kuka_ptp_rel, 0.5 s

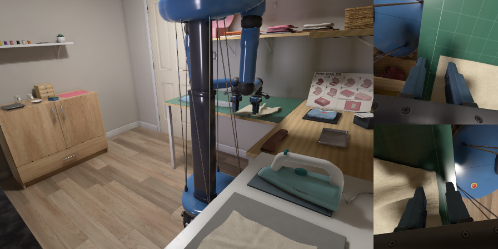R joints -12 -16 107 0 -91 -79, 330 -163 838, 0 0 -100, -100 -2 0, 32. L joints -41 -5 96 0 -91 -48, 325 4 832, -1 0 -100, 100 2 -1, 32. Torso joints 787. Base. Camera -1204 -821 1380, 70 62 -36, 65 -76 -6

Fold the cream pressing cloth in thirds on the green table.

R: PTP_REL {A1 0.38, A2 5.29, A3 3.82, A4 0.02, A5 -9.29, A6 -16.64}
L: PTP_REL {A1 0.08, A2 -0.35, A3 6.47, A4 -0.27, A5 -5.82, A6 16.06}
SET_base({forward -0.3, left -0.1, turn_left -0.01})
